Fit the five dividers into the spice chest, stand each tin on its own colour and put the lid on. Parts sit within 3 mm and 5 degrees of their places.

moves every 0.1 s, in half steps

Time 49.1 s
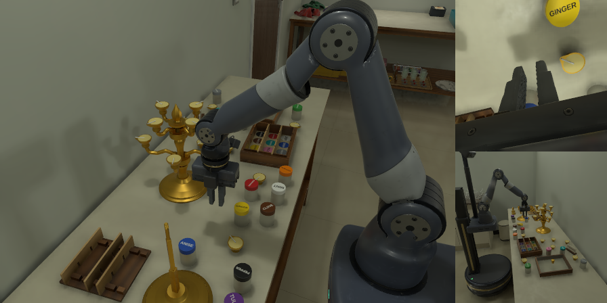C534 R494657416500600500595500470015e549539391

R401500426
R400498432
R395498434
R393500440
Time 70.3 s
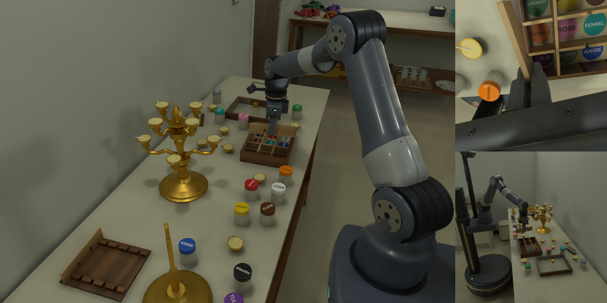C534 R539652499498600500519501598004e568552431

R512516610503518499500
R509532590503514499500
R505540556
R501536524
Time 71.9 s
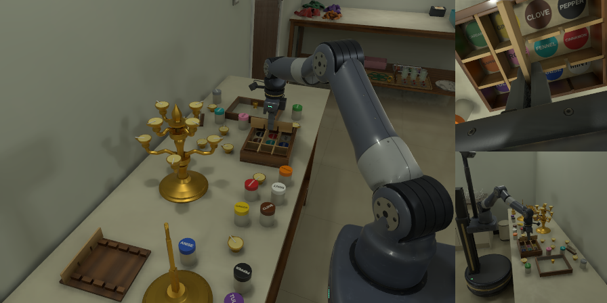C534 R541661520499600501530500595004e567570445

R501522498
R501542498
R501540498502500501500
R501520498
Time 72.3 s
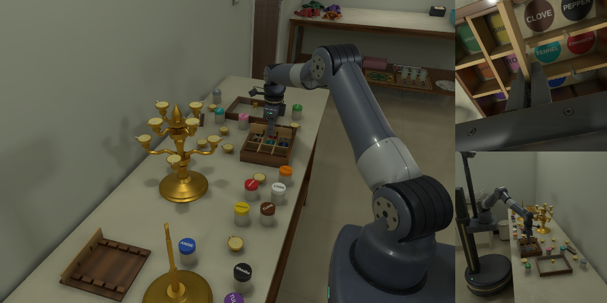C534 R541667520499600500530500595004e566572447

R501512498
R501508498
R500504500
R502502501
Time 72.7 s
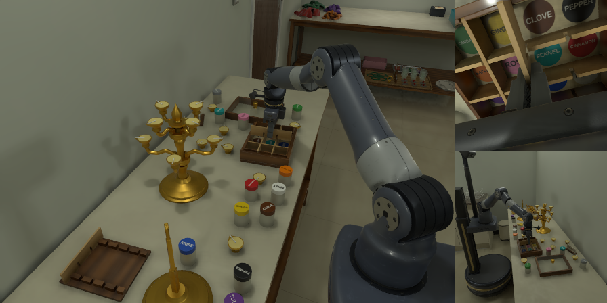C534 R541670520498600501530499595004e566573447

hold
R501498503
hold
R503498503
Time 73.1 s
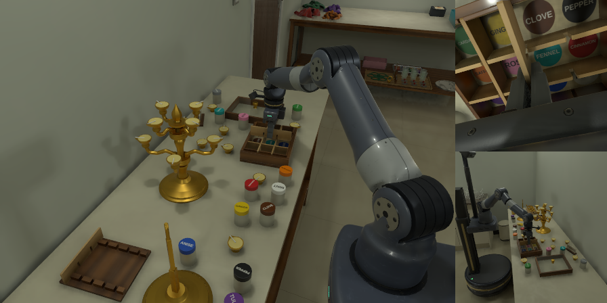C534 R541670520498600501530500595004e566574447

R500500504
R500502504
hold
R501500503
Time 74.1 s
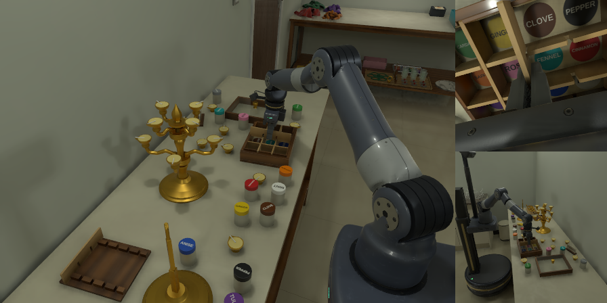C534 R541672520495600502530499595004e567574448

R508500497
R505502498499500497500
R501506498499500493500
R501514498499500493500
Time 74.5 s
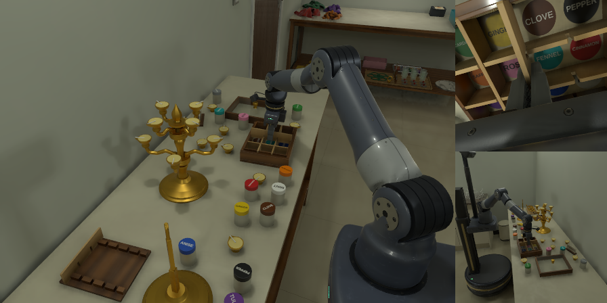C534 R542672520496600502530500595004e567574448

R498520499500500496500
R498524499
R498526499
R500522500
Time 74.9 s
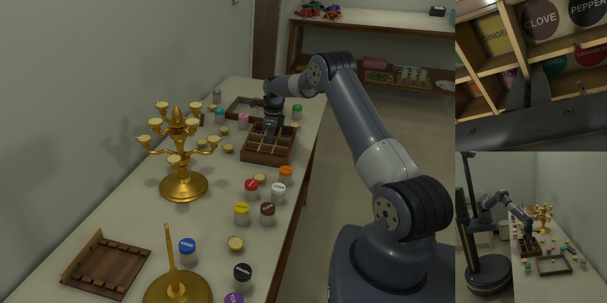C534 R541678520498600501530499595004e566577449

R500516500
R501508498
hold
hold
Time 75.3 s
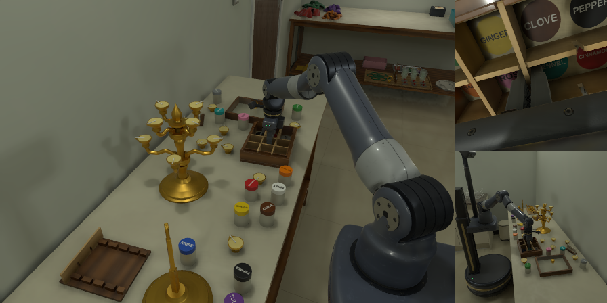C534 R541679520499600501530499595004e565578450

R501504498499500502511
hold
hold
hold
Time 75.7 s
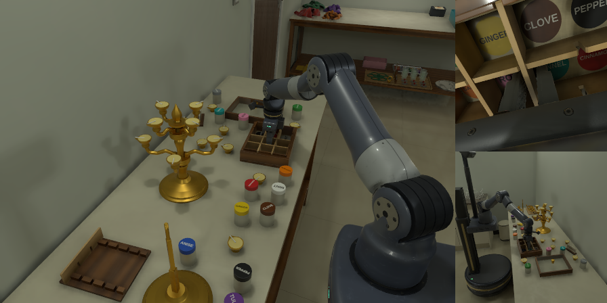C534 R541680520498600501530500595015e566579450

R501484498
R501460498
R500432494
R500408485
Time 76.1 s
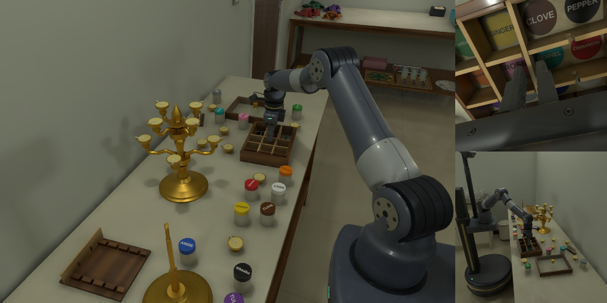C534 R541670519498600501530500595015e566574448

R497420454501496498500
R493454409501490498500
R490488380500484500500
R489498373502480501500
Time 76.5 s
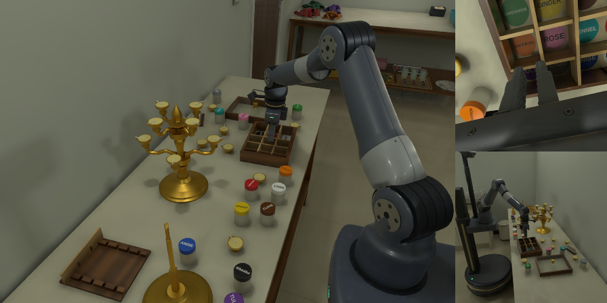C534 R540662503498600502523499597015e567557435

R484498375502478501500
R479498375502474501500
R473500375502470501500
R469500373502468501500
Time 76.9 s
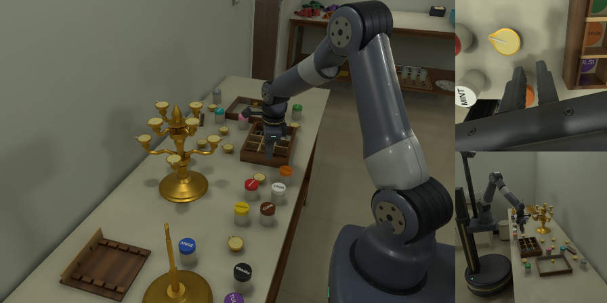C534 R534661472497600504501496600015e566544419

R463500377502468501500
R456500379501468503500
R450500383501470503500
R442500386501470503500
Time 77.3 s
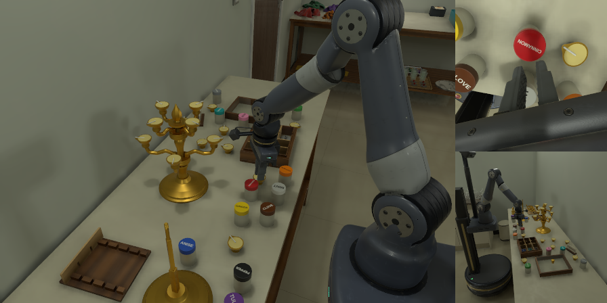C534 R524661446495600506477493597015e563537405

R434500391503468503500
R430500396503468503500
R421500401501470503500
R412500408501470503500
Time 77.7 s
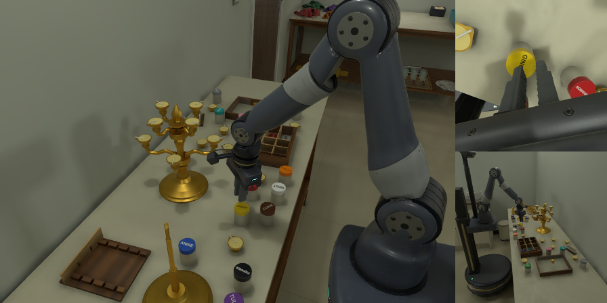C534 R508661424492599506455491589015e557536394

R403500414500468504500
R399498418500468504500
R395498428500468504500
R388500436500468504500
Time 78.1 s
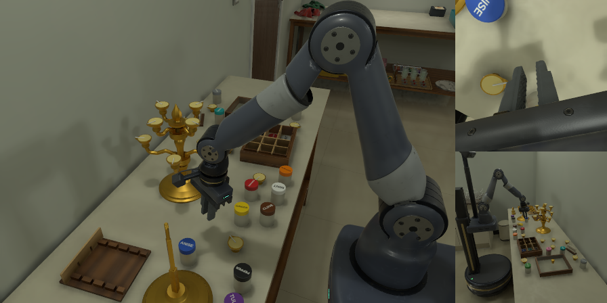C534 R489661409488599506438488577015e547539387

R383500442501468503500
R382498450500470504500
R380498456499470504500
R379498462499468504500
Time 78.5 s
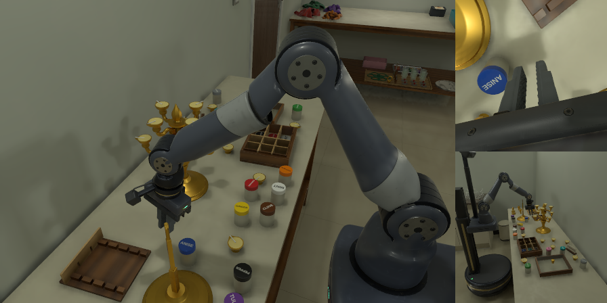C534 R463661397486599503422487561015e534548383

R375498467500468504500
R377498474500470506500
R375498480500472506500
R378498488500476504500
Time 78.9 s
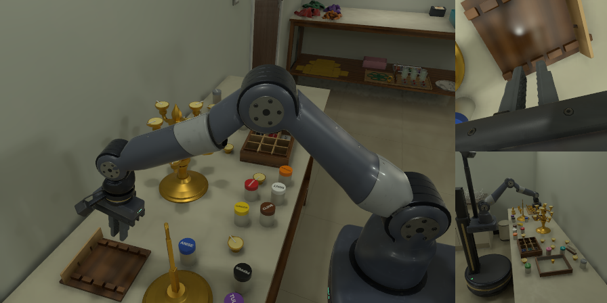C534 R432661390482598499409484539015e519563381

R388502489499482504500
R403508494499488504500
R423514497501492503500
R449522499501494503500
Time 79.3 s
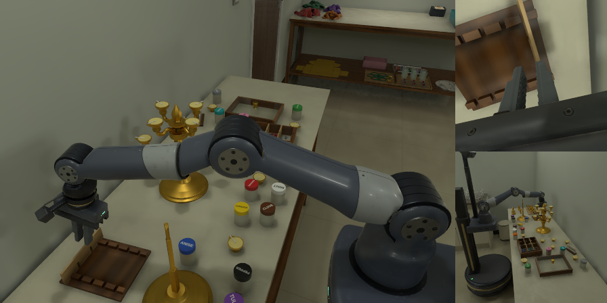C534 R411664389482598497406483530015e506587381

R472524500
R489512500
hold
hold
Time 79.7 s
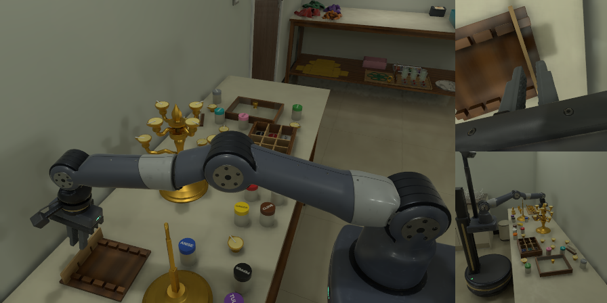C534 R409667389481598497406483530015e503596381

hold
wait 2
R503498503
R502496505
hold
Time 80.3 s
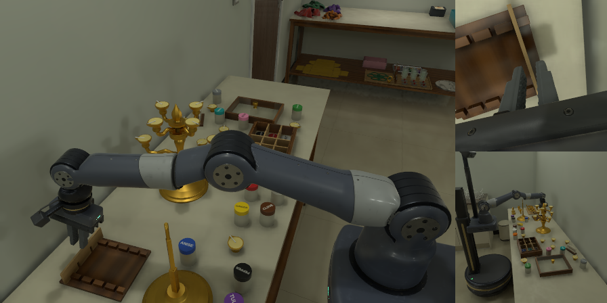C534 R409667389481598497406482530015e503596381

hold
R503502499
R503516499497500501500
R501532498496498500500
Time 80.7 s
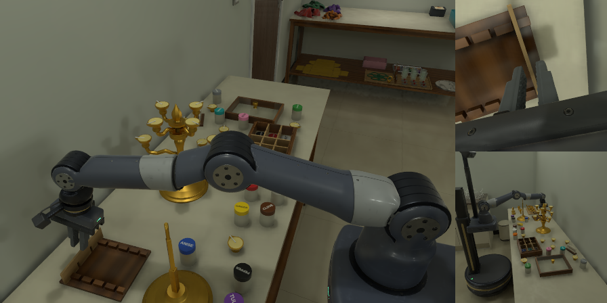C534 R409669389480598496406482530015e503596382

R500544500
R502548501
R502542501
R502530501
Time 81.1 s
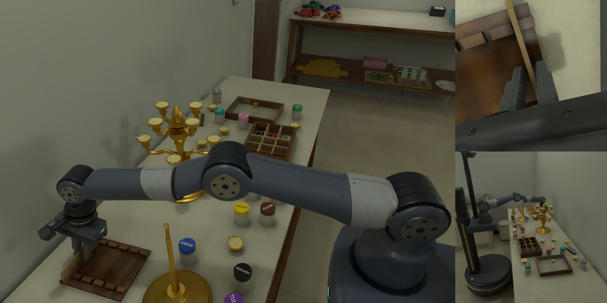C534 R409678389481598495406483529015e502602382

R502516501
hold
hold
R502496501499500502485
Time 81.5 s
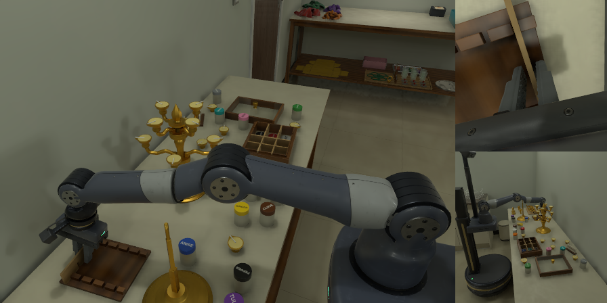C534 R409680389481598495406483529015e502604382

hold
hold
hold
hold
hold
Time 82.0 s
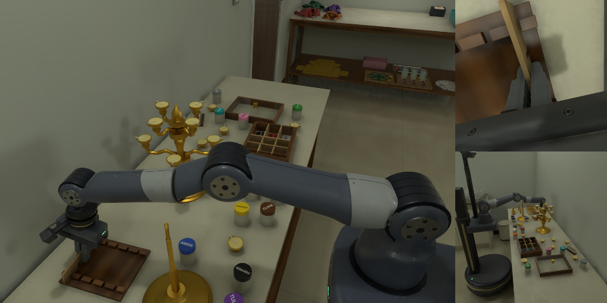C534 R409680389480598495406482529004e502603382

R507474499
R513444499500502500500
R528410500500504500500
R546396503501506498500
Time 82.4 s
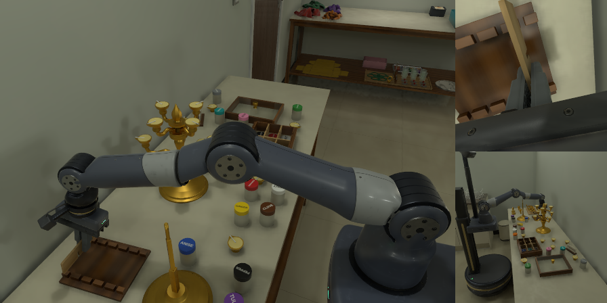C534 R413667389480598496407482531004e505591382

R572400514501510498500
R594424523499516497500
R612450532497522497500
R621474538498524495500
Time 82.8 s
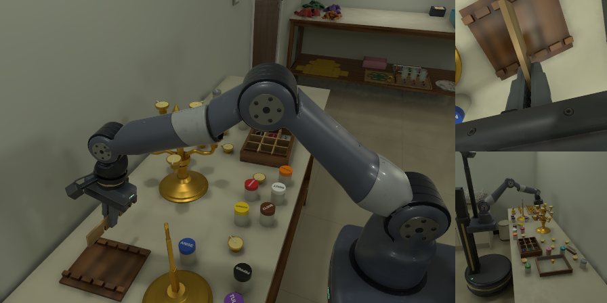C534 R434652394481598497411484544004e519563383

R623488543500526496500
R622498545500528496500
R622502551497530497500
R622500556497530497500
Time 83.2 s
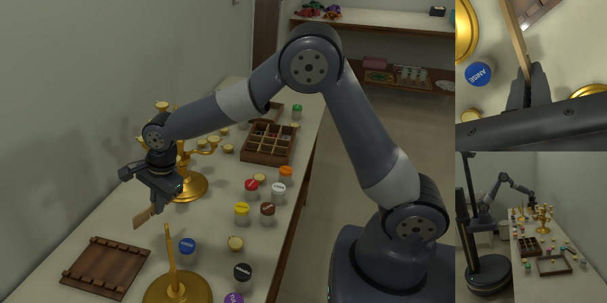C534 R460651405482598500423486562004e536547386

R616498560497530497500
R612500564498530495500
R609500572498530495500
R606500579497530497500
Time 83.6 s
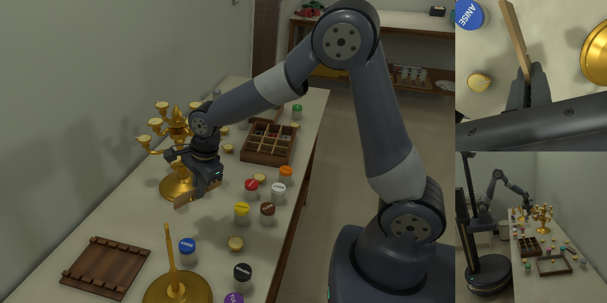C534 R482651417485599501436489576004e550538390

R602500584499530497500
R598500589499530497500
R592500593497532497500
R586500597497530497500
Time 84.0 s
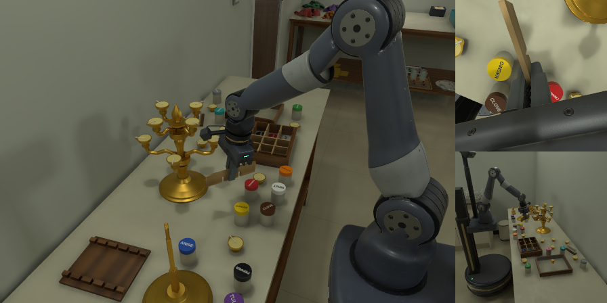C534 R503651435486599502456492589004e560535396

R581500604499530497500
R575500608498530499500
R569500612496530499500
R565500617496530499500
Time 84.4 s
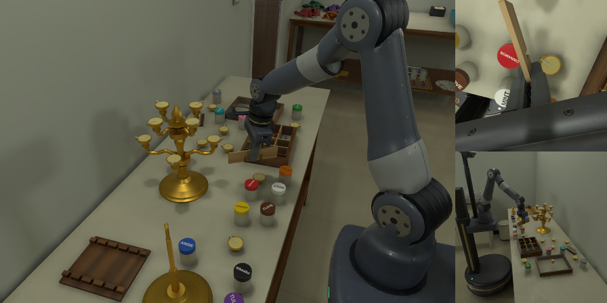C534 R520651458488599503477494597004e565537406

R559500616498530499500
R554500617498530499500
R550498622498530499500
R543498623498530499500
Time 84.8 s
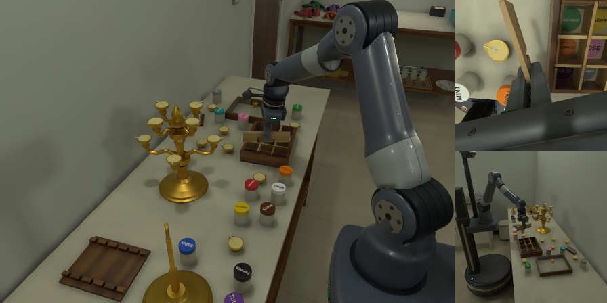C534 R533651488489599503503497600004e568544420

R539500623498530499500
R534500624498528499500
R532502623498524499500
R529506620500520500500
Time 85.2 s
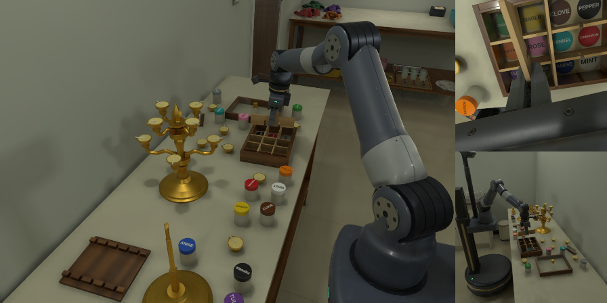C534 R541652515490599503522500597004e570558437

R525518609500516500500
R520530590500512500500
R513536559502508501500
R505534530
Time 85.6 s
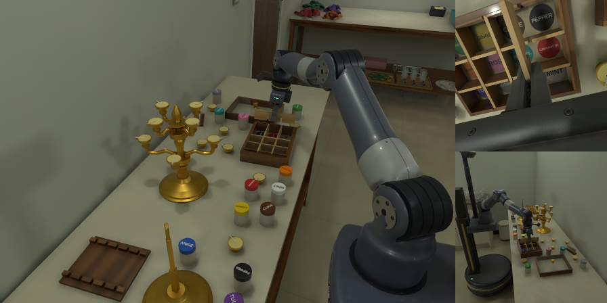C534 R545659532490599503530500595004e571577451

R501518509
hold
R501496498
hold
hold
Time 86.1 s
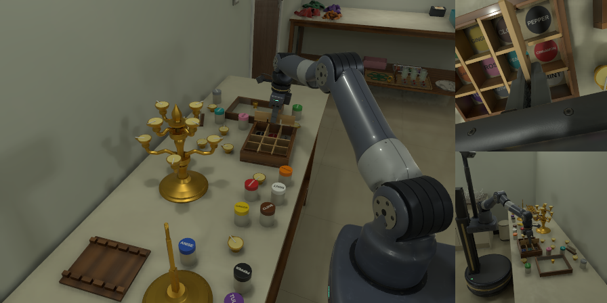C534 R545661533490599504530500595004e571579452

hold
R500498496
hold
R500498496
hold
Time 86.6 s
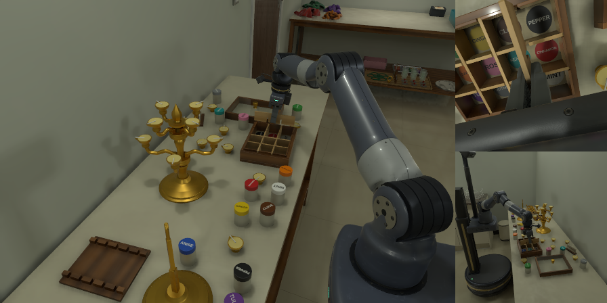C534 R545661532490599504530500595004e571579451

hold
hold
R499522497
R499542497
R498538499
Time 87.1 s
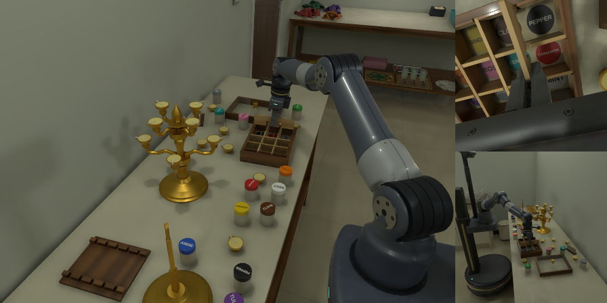C534 R545666532490599503530500595004e571580452

R498518499502500501500
R501510498
R501506498
R501504498
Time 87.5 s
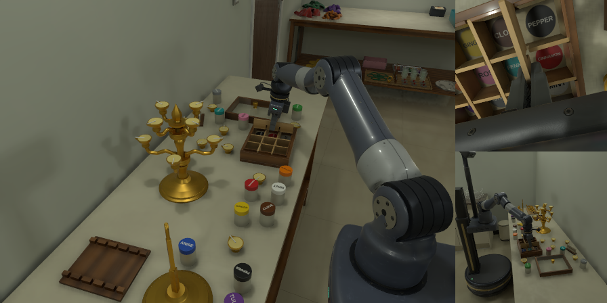C534 R544669532490599504530499595004e571582453

R500502500
R502502501
R501502503
R503502503500500500500
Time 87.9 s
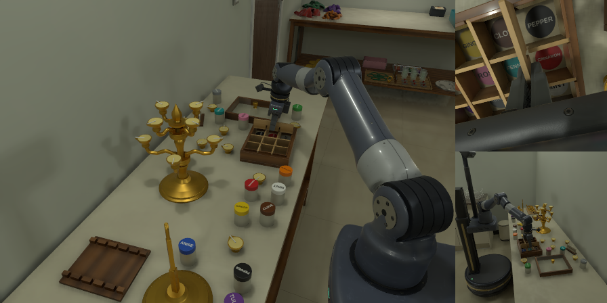C534 R544669532489599504530500595004e571582453

hold
R501500503
R499504502
hold
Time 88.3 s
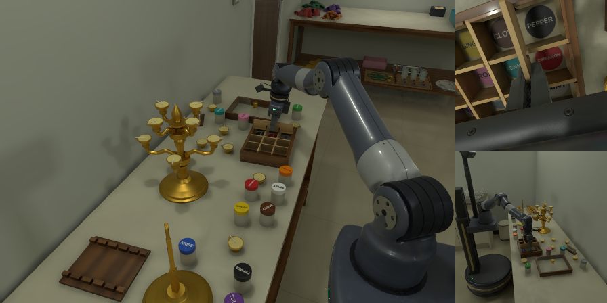C534 R544670533489599503530500595004e571583453

hold
hold
R502504501502500505500
R501510498505500509500
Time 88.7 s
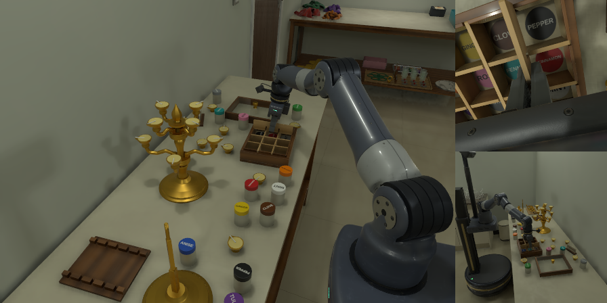C534 R544671533487599504530500595004e571583453

R505506498504498506500
R506500496
R505502498499500497500
R503506499499500493500
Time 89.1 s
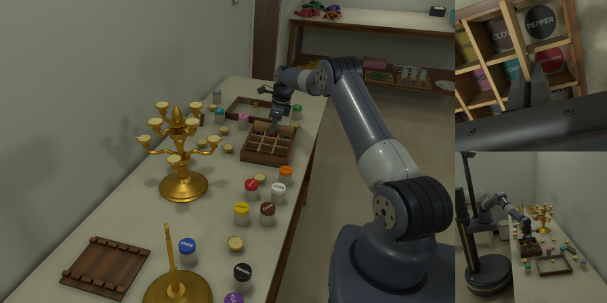C534 R545672532486599505530500595004e572582453

R501514498499500493500
R499520497
R498524499499500497500
R498524499
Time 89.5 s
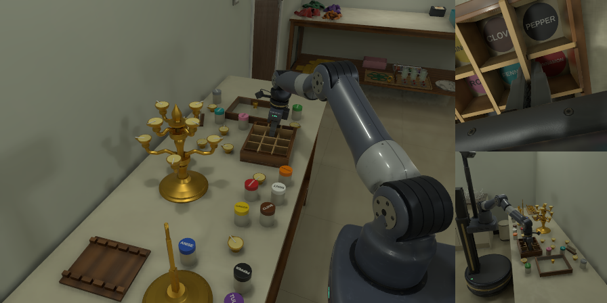C534 R545677532490599503530500595004e570586454

R500522500
R501516498
R501508498
hold
hold
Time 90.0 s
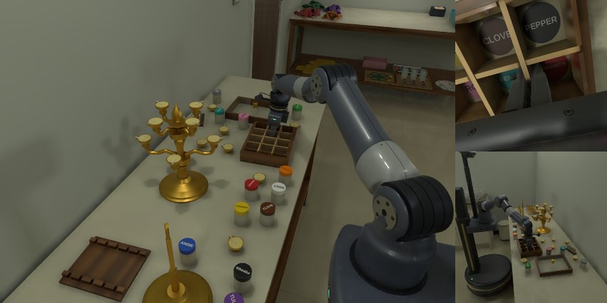C534 R545679532490599504530499595004e570588455

R501504498500498500511
hold
hold
hold
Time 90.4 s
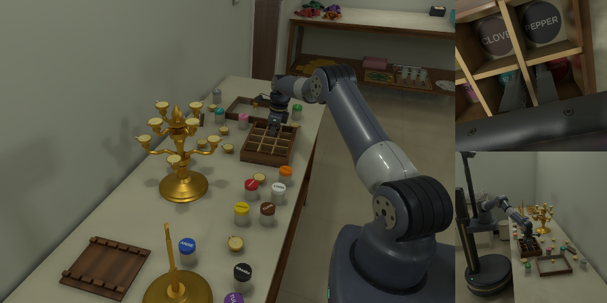C534 R545680532490599504529500596015e570588455

R501484498
R501460498
R499428493
R497402481
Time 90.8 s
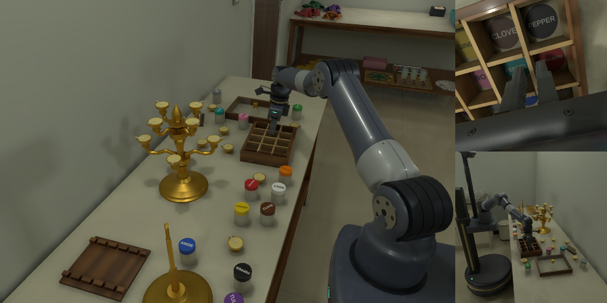C534 R544672532490599504529499596015e570583453

R490400455501500503500
R483422420
R478454394499500502540
R475478380499500502540
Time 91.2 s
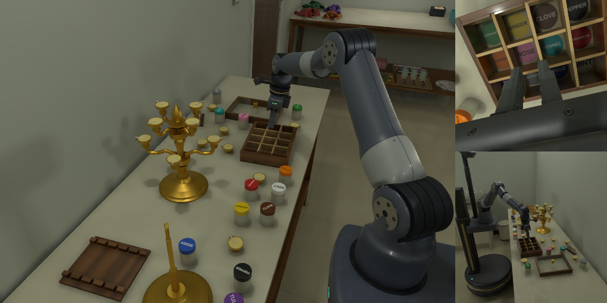C534 R540655514488599504529499596025e570562441

R475494376499500502538
R474500373499500502500
R474500373499500502500
R473500375499500502500
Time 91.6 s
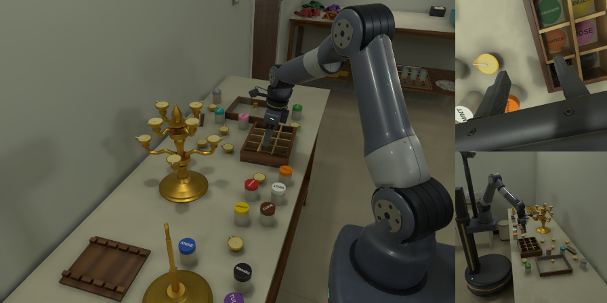C534 R534655486487599505529499596059e569546424

R475500376499500502500
R475500376499500504500
R474500373500500504500
R475500376
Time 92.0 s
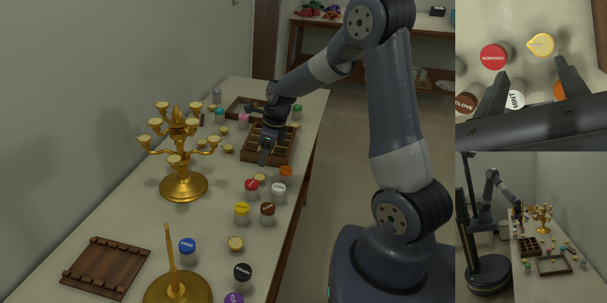C534 R528655459484599506530499595059e569537408

R475500376499500502500
R474500377499500504500
R472500377
R473498375499500502500
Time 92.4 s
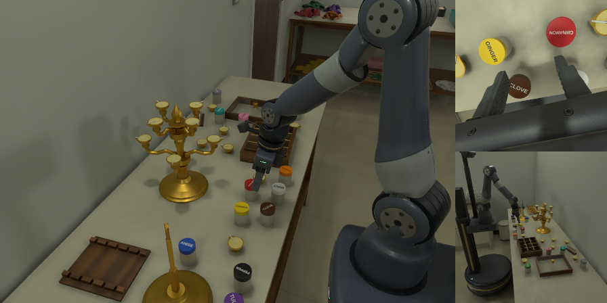C534 R523655435483598506530499595059e570531394

R474498377501500503500
R474500377
R474500377499500504500
R473500375499500504500
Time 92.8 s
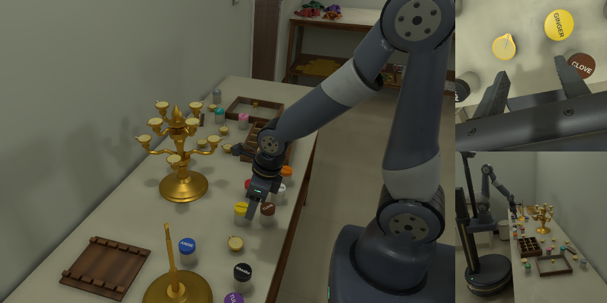C534 R517655405481598507530499595059e572529382

R473502375
R469504378499500502500
R473512386
R476526398499500502500
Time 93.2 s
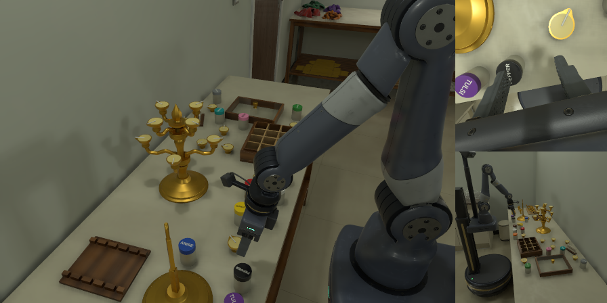C534 R511657379479598507530499595059e570529373

R480534425
R489538459499500502500
R494530483
hold
